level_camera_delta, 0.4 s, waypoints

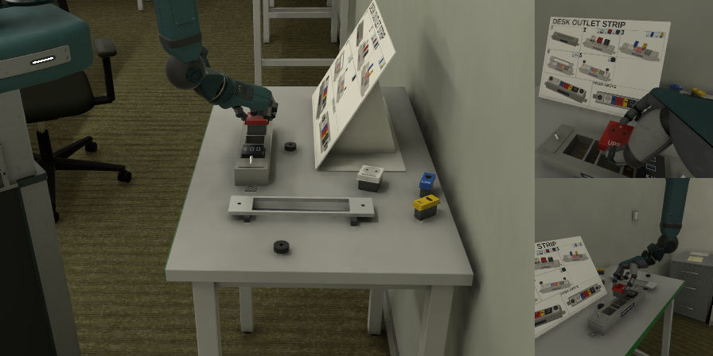R -31 584 1338, 8 79 61, 99 -2 -11, 26, tips 15 18 124, 15 73 125, 6 45 64. Base. Camera 1536, -1 48 88, 100 2 0

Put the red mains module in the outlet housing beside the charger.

R494508509500498502485t500506499i500493499m500500499 B500500500
